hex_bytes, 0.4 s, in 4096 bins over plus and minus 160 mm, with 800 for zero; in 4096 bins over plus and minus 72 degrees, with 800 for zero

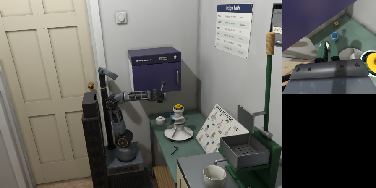R 130 681 1659, 34 47 81, 92 -1 -38, 12. Base. Camera 963, -2 36 93, 100 6 0

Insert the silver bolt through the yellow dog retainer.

8A88017A7800800800FFF800800800
